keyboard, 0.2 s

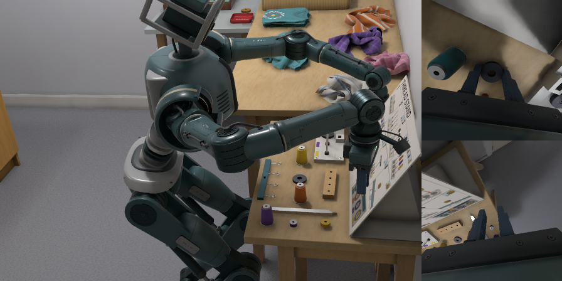R 282 817 1100, 1 100 0, -41 1 -91, 22. L 445 1006 1612, 1 100 0, -100 1 4, 40. Base. Camera 1021, -5 52 86, 100 9 0

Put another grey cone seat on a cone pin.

L> a1 r12 x6
